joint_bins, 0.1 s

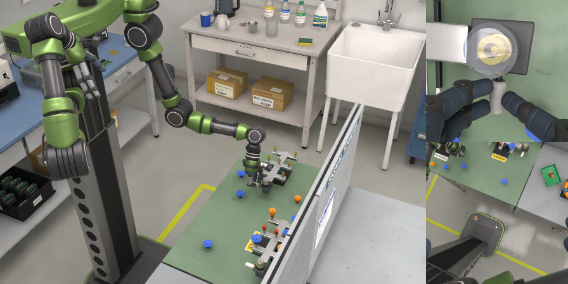R joints 47 81 143 -27 94 -6, 234 -232 1605, 32 22 -92, 47 -88 -5, 126, tips 0 -75 146, 12 74 147, -12 74 147. L joints 9 13 75 30 -90 78, 551 262 914, 7 18 -98, -1 -98 -18, 7, tips 0 12 144, 12 -12 146, -12 -12 146. Torso joints 812. Base. Camera 1125 -1133 2285, -39 70 -61, 88 47 -3

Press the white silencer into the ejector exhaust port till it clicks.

128 128 128 128 128 128 255 128 128 128 128 128 128 128 128 128 128 130 126 128 129 128 0 128 128 128 128 128 128 128 128 128 128 128 128 128
